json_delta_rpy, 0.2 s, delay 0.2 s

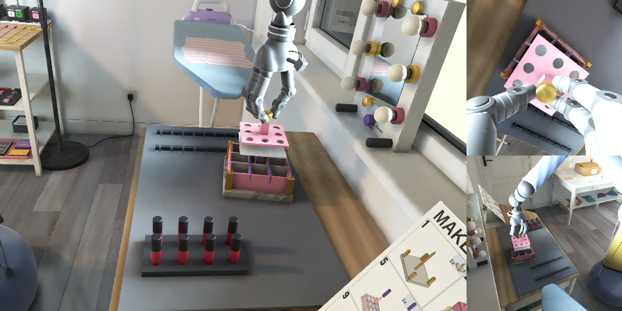R 540 -904 972, 0 1 -100, -95 30 1, 18, tips 0 -21 176, 15 20 178, -15 19 178. Base. Camera -219 -1343 1337, 71 49 -50, 61 -78 11

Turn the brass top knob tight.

{"arm": {"position": {"x": -1.2, "y": -0.8, "z": -0.2}, "rotation": {"roll": -0.4, "pitch": 0.1, "yaw": -22.6}, "grip": 0.02}}
